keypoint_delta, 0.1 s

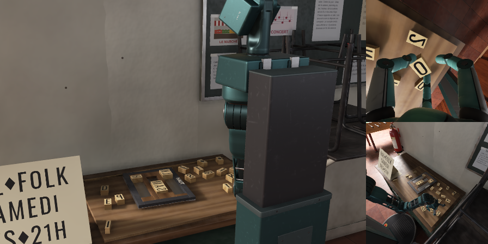R 324 678 1535, 22 98 -1, 36 -9 -93, 50, tips 0 -35 152, 26 15 151, -31 18 152. Base. Camera 765, 0 28 96, 100 -1 0

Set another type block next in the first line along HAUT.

R456500521513494498536489547t500503499i500500500m505498499 B500500500
